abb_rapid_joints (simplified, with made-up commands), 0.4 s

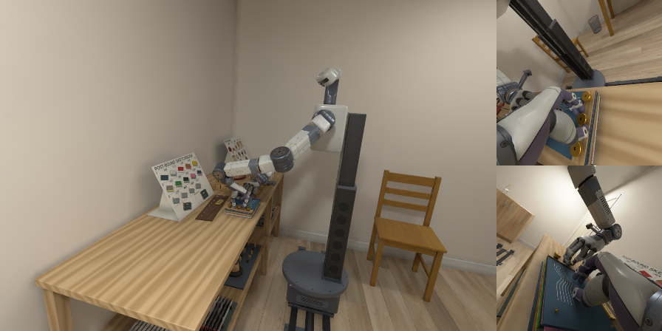R joints 40 -9 -89 50 1 16 40, 431 312 50, 13 66 -74, 14 73 67, 9, tips 16 38 122, 24 61 125, 7 61 125, -10 40 66, -21 39 59. L joints 38 49 -46 58 85 -104 -141, 439 433 55, 0 1 -100, 79 62 0, 26, tips 15 -26 124, 23 -67 126, 7 -67 125, -10 -40 65, -21 -39 59. Torso joints 799. Base. Camera 41 1583 590, 29 -93 -25, -95 -31 5
T_ROB_R: MoveAbsJ [40.2,-8.5,-89.2,49.5,1.0,16.5,40.3], v10, fine, tool0;
T_ROB_R: g_MoveTo 8.6;
T_ROB_R: Set_thumb [15.8,37.7,121.8];
T_ROB_R: Set_index [23.7,61.5,125.1];
T_ROB_R: Set_middle [6.8,61.1,125.1];
T_ROB_R: Set_ring [-10.2,40.3,65.8];
T_ROB_R: Set_little [-21.1,39.5,59.3];
T_ROB_L: MoveAbsJ [38.4,48.8,-46.3,58.3,85.5,-103.8,-141.4], v10, fine, tool0;
T_ROB_L: g_MoveTo 25.8;
T_ROB_L: Set_thumb [15.2,-26.2,124.0];
T_ROB_L: Set_index [23.4,-67.2,125.6];
T_ROB_L: Set_middle [6.7,-66.7,124.8];
T_ROB_L: Set_ring [-9.6,-40.5,65.3];
T_ROB_L: Set_little [-21.3,-39.5,59.3];
Set_torso [798.7];
Set_base [0.0,0.0,0.0];

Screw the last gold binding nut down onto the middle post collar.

T_ROB_R: MoveAbsJ [39.7,-9.3,-89.4,46.8,0.7,17.3,40.0], v30, fine, tool0;
T_ROB_R: g_MoveTo 43.5;
T_ROB_R: Set_thumb [13.1,3.3,125.2];
T_ROB_R: Set_index [23.7,61.5,125.0];
T_ROB_R: Set_middle [6.8,61.0,125.1];
T_ROB_R: Set_ring [-10.3,40.2,65.8];
T_ROB_R: Set_little [-21.0,39.6,58.9];
T_ROB_L: MoveAbsJ [22.9,57.1,-33.2,67.5,100.9,-80.9,-105.5], v200, fine, tool0;
T_ROB_L: g_MoveTo 25.7;
T_ROB_L: Set_thumb [15.1,-26.3,123.9];
T_ROB_L: Set_index [23.8,-67.2,125.6];
T_ROB_L: Set_middle [6.7,-66.3,124.7];
T_ROB_L: Set_ring [-9.6,-40.5,65.5];
T_ROB_L: Set_little [-21.5,-39.5,58.9];
Set_torso [797.2];
Set_base [-0.2,0.0,0.0];
